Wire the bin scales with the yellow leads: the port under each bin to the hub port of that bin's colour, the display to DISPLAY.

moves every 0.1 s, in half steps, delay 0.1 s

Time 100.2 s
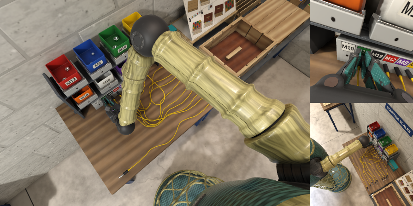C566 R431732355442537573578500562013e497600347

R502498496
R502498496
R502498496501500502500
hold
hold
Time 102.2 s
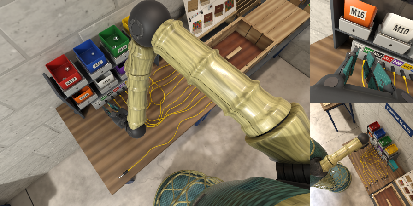C566 R438722340428539558562499578025e497589346

R523494439495464493500e504472499
R521494441495464493500e507480500
R521496441497464495500
R523496439498464497500
R522496438499462498500
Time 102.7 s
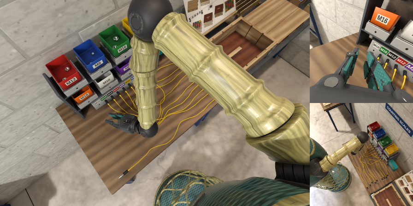C566 R445720323416544530533500594025e498582345

R522500438500462500500
R524502437500462500500
R523502439500462500500
R523500439500462500500
R525500438500464500500
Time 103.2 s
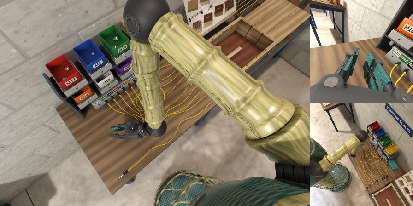C566 R451720306411545499499500600025e496580343

R524500437500464500500
R525500438498462501500
R525500438498462501500
R525500438500464500500
R523506439500466500500
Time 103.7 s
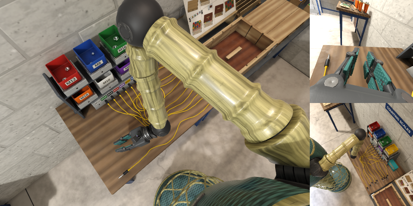C566 R458720289416544468465500594025e492580338

R523512439500468500500
R523520439500472500500
R524528441500478500500
R522532448500482500500
R517530458500488500500
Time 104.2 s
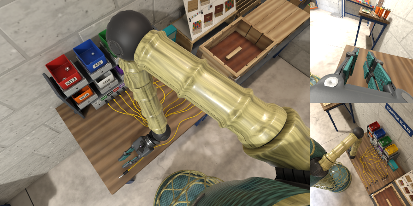C566 R464725273427545448442500582025e485584331

R512524469500492500500
R508514480500496500500
R505508489
hold
hold
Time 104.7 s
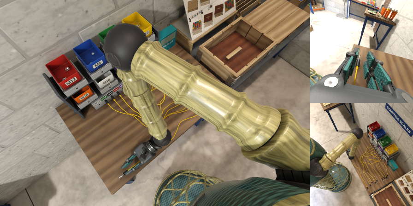C566 R467730267430544445438499578025e482591329

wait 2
R495506496500498500500
R493512493
R487522489
R486528488
R490528490
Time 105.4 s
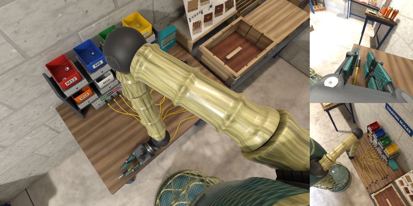C566 R465733266430544444437500578025e481594328

R495522496
R499516498
R500510500
R500506500
hold
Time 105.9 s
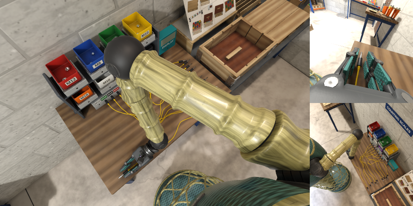C566 R464739264430544444437500578025e480599327

hold
R500500500499498498490
R500500500499498498490
R500500500500500500478
hold
hold
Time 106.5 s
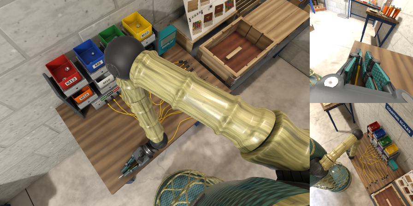C566 R464739264431544443437500577013e480599327

hold
R500496500
R500488500
R500476500
R498466501
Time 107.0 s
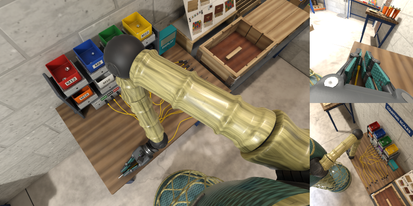C566 R464737264431544443437500578013e481598327

R497458507500504500500
R493454515500510500500
R490458524500518500500
R484466536500524500500
R480474544500528500500
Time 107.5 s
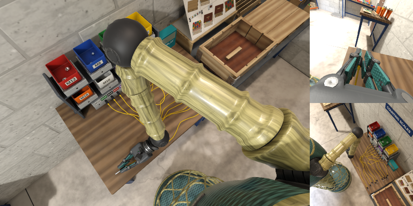C566 R462726269425545451445500584013e483587329

R476478549500532500500
R476482552500536500500
R476484552500536500500
R476486552500536500500
R476488552500536500500
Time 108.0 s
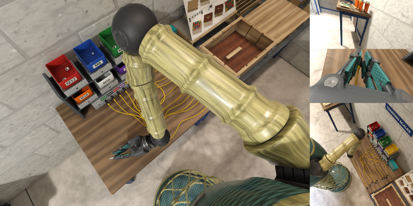C566 R455721282414545476473500596013e489583335

R476492552500536500500
R477496553501538502500
R477498553501536502500
R477498551500536500500
R476500552500536500500
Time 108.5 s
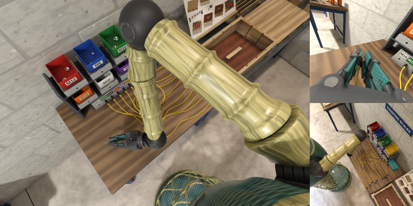C566 R449719297411545506507500600013e492583340

R477500553500536500500
R477500551500536500500
R477500551500536500500
R477500551500536500500
R479500549502536499500
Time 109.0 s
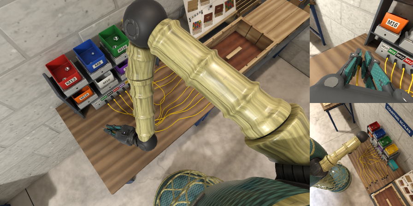C566 R443719312418545536540500591013e494585343

R478500552502534499500
R478500552500534500500
R477504553500532500500
R475510555500530500500
R477514553500524500500
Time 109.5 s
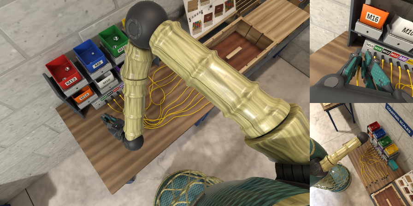C566 R436720327434545560567500574013e495588344

R479516547500518500500
R482514537500512500500
R489510525500508500500
R495506513
R498502504
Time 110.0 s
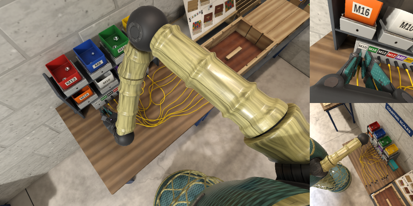C566 R432724337442545568577500564013e496592345

R500500500
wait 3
R497508502
R493518507
R489528513
R486532515
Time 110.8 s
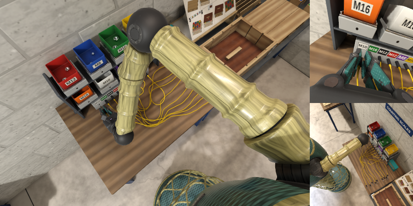C566 R431726338442545568577500564013e495594345

R486524515500502500500
R486512515
R486504515e503506505
R487502516501500502500e506506505
R484500519505498504500e501512502
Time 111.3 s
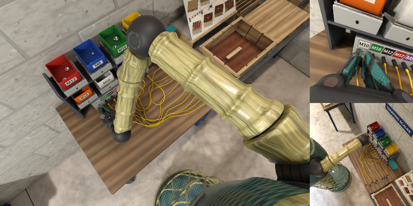C566 R427731343443545569577500564013e495599345

R481500521509500509500e494518499
R479498525510500510500
R479502525510500507500
R476498529
R474498533
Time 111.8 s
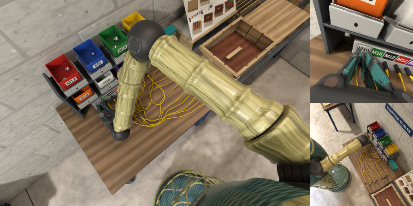C566 R424732346441539571577500564013e494602344

hold
R487498516503500505500
hold
hold
R495498506
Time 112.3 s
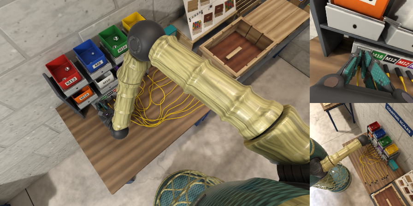C566 R423732349441538571577500564013e494602344

R503498498
R504500495
hold
hold
R502498499
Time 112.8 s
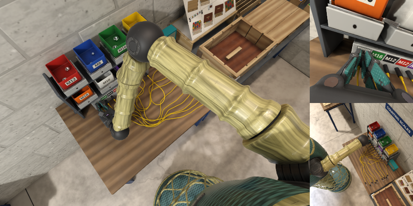C566 R423732348440535572577500564013e494603344

hold
hold
hold
R500498500
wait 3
R502500499500500500512
hold
hold
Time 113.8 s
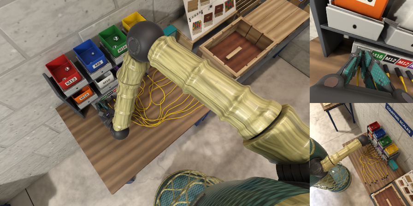C566 R423731348440536572577500564013e494603344

hold
R499498498
R504492495
R509484491
R516476488500502500500
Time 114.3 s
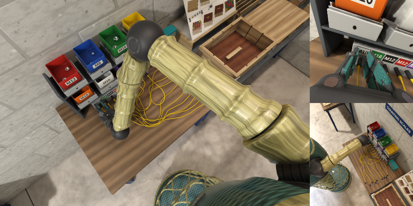C566 R423730348440536572577500564025e494602344

R525470487500506500500
R540470491499512498500
R558474495499520498500
R576480503496528498500
R586488507496532498500
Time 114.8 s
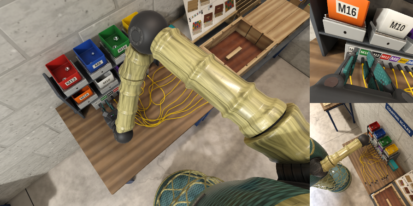C566 R435723345449537577584501555025e496596346

R593492513496536498500
R597494512495538496500e537510535
R597494512495538496500e541512537
R597496512496538498500e544516537
R597496512496538498500e542514534
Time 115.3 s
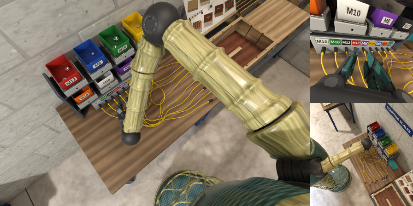C566 R461721348478543588597500525025e505597355

R597496512497538500500e544516535
R597498512499538498500e537510528
R600504510499540498500e509492506
R599498511500540500500e487468489
R596498510502538499500e499476498
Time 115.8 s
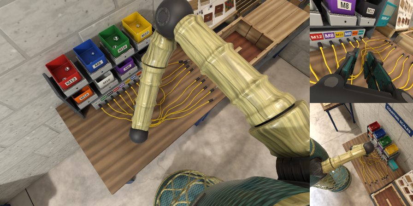C566 R487720351509545589599500490025e514598362

R597500509502538499500e509482506
R600502510500540500500e523490515
R599500511500540500500e548500532
R597500512499540498500e540492525
R599500511499540498500e528482515
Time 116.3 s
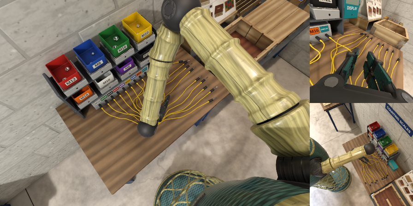C566 R514720354539545580590500456025e519594365

R595498509500538500500e545488525
R597500509500538500500e568502537
R599502511500538500500e577506539
R596504510502536499500e578506538
R592504508502534499500
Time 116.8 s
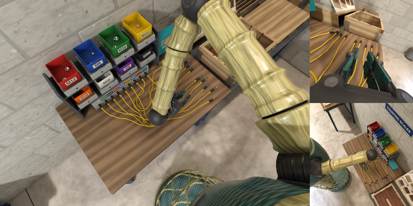C566 R541721356565545562569500428025e534592373

R588510506500530500500
R583516507500524500500
R577524509499516498500
R572526508499512498500
R563524506500510500500
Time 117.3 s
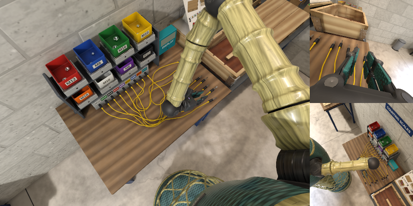C566 R564725358577545546551500414025e553595380

R552520504500508500500
R537514503500506500500
R520510500500504500500
R507504500
R502500499
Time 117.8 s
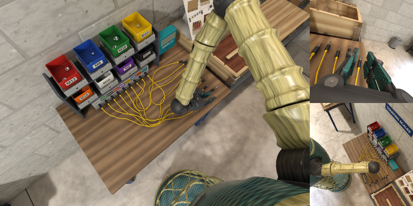C566 R575730359580545541545500411025e561598382

hold
hold
R500500500
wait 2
R506506501
R511514502e512514504
R517522503
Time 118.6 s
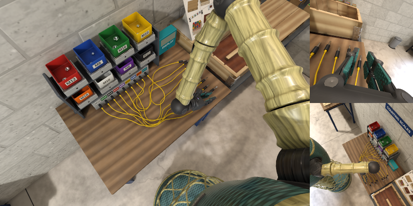C566 R576730359580545541546500411025e561599382

R520528503
R514528502501498502500
R506524501
R500518500
R499512498
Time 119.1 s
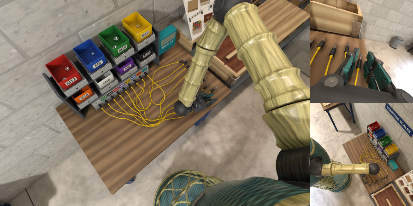C566 R579737360579545541546500411025e562605383

hold
hold
R502502499500500500476
hold
hold
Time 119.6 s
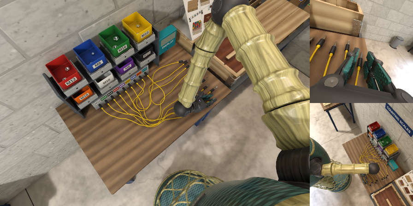C566 R580739360579544542546500411019e562606382

hold
R498500501
R498492501
R500482500
R499466498
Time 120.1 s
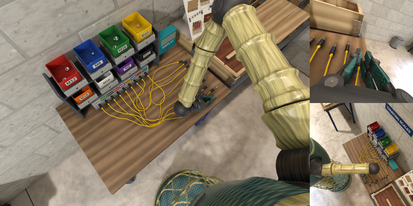C566 R579738360579545542546500411013e562605382

R494450499500498500500
R483434500500496500500
R470426499502492499500
R453424496500484497500e479440491
R440426496500478497500e469442488
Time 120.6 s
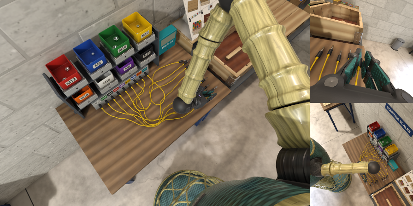C566 R575722360577545546551501414013e563592382

R432436497502474499500
R429448497502470499500
R426460496500466500500
R423468496500464500500
R424474497502462499500
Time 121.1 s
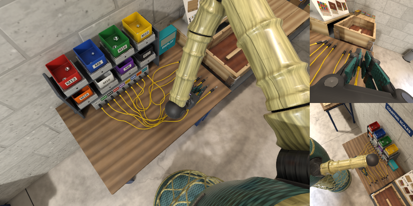C566 R556707359561545565573500431013e551579377

R423476496500462500500
R422482494500462500500e447482474
R420486495500462500500
R418494495500462500500
R415498494500464500500
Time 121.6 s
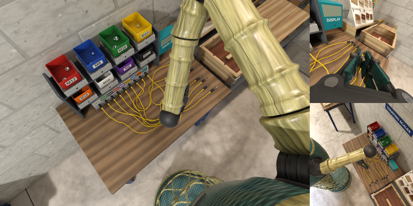C566 R534702359534545583592500461013e534573369

R415498494500462500500
R415498494500462500500
R418500495500462500500
R415500494498462501500
R415498494498462501500
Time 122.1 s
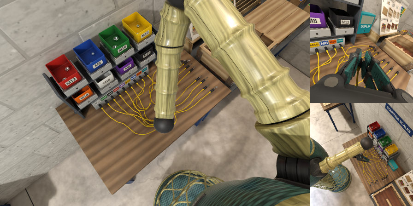C566 R511702358504544589600499496013e519570360

R415498494500462500500e470486472
R417500493501462502500
R415500494500462503500
R417500493498462501500
R415498492500462500500
